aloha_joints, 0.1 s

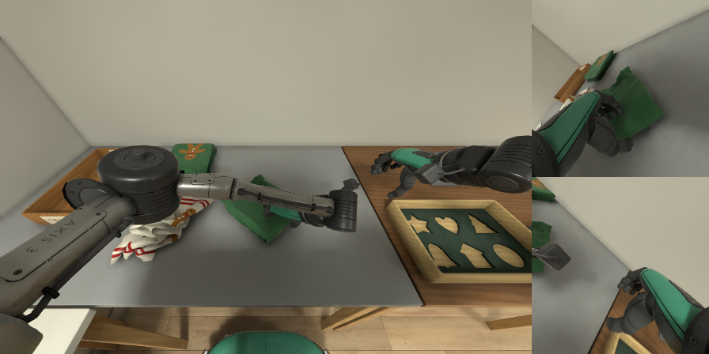R joints 47 97 -45 131 61 -41 41, 472 -310 146, 18 3 -98, 97 17 18, 60, tips 15 9 125, 21 84 125, 4 85 125, -12 85 121, -27 83 111. L joints 88 -2 -102 91 49 -114 137, 439 -54 35, 10 11 -99, -70 -70 -15, 50, tips 15 -14 124, 21 -79 125, 4 -80 125, -13 -80 122, -28 -82 110. Torso joints 227. Base. Head 0 36. Camera 150 0 480, 71 0 -70, 0 -100 0
[1.531, -0.030, -1.787, 1.593, 0.861, -1.985, 2.394, 0.52, 0.015, -0.014, 0.124, 0.021, -0.079, 0.125, 0.004, -0.080, 0.125, -0.013, -0.080, 0.122, -0.028, -0.082, 0.110, 0.813, 1.698, -0.787, 2.278, 1.059, -0.710, 0.716, 0.62, 0.015, 0.009, 0.125, 0.021, 0.084, 0.125, 0.004, 0.085, 0.125, -0.012, 0.085, 0.121, -0.027, 0.083, 0.111, 0.227, 0.000, 0.000, 0.000, -0.001, 0.630]

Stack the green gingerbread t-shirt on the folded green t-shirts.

[1.515, -0.034, -1.800, 1.581, 0.847, -1.972, 2.400, 0.53, 0.015, -0.013, 0.124, 0.021, -0.079, 0.125, 0.004, -0.079, 0.125, -0.013, -0.079, 0.121, -0.028, -0.082, 0.110, 0.813, 1.699, -0.787, 2.278, 1.059, -0.710, 0.716, 0.62, 0.015, 0.009, 0.125, 0.021, 0.084, 0.125, 0.004, 0.084, 0.125, -0.012, 0.085, 0.121, -0.027, 0.087, 0.109, 0.227, 0.000, 0.000, 0.000, -0.001, 0.630]
